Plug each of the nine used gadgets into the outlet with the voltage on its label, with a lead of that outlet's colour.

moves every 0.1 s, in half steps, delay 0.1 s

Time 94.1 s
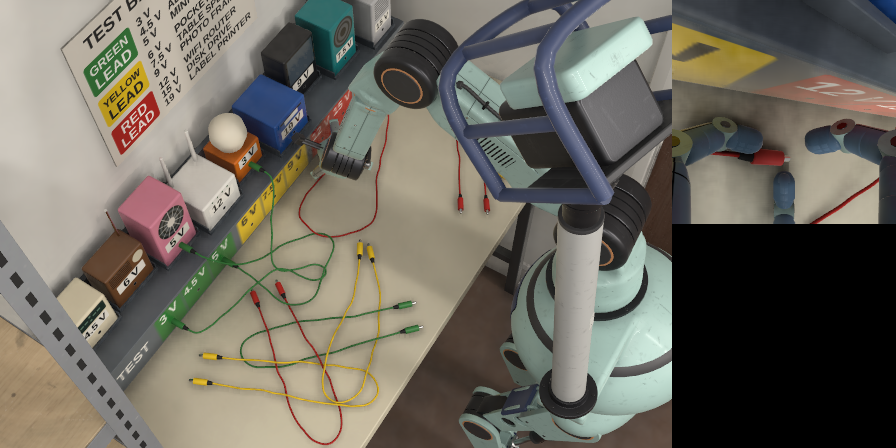C558 R477881536490579561579469553037t500473632i523513632m477514632e514752481

R525502483
R525502483
R522502485
R517498490
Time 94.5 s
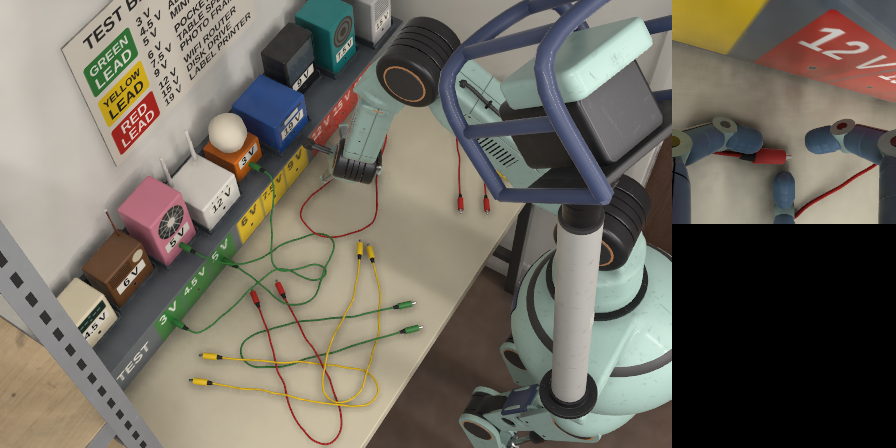C558 R482881533490579561579470553037t500473632i523513632m477514632e515750480

R509486496
R499474498t500506500i496497500m504498500
R494476483497506499500
R493482466496512500500m504497500
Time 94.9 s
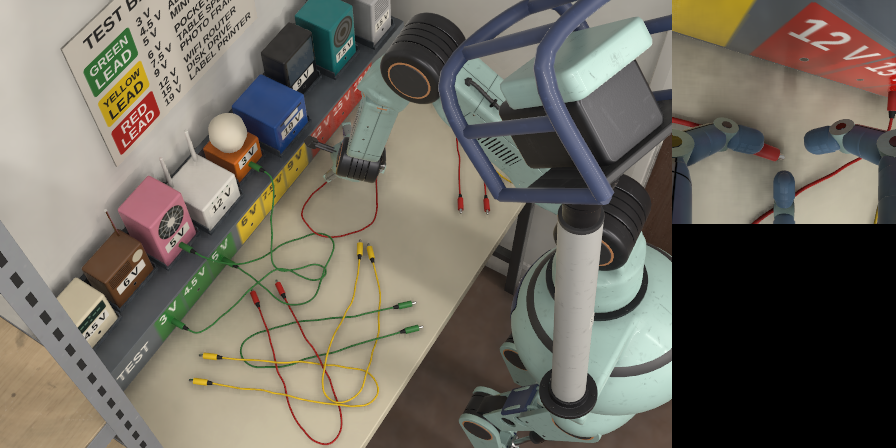C558 R483877532490579561580469552033t500476633i521512632m478513633e517748479

R493488461496514500500t500503500i496498500m504497500
R490488460496514500500t500499500i499500500m501499500
R491488462495514498500t500500499i497498499m503499499
R492488464495512498500t500502500i499499500m502499500
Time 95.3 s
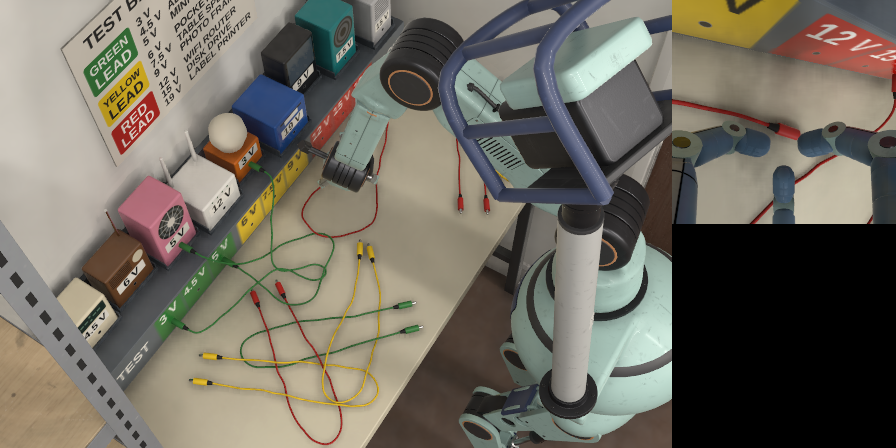C558 R481874522498581558585471544026t500479632i518510632m482510632e516744472

R495494476497508499500t500501500i497499499m503499499
R498498492t500503498i495497497m505497497
Rt500501500i499499500m501499500
Ri501501501m499501501
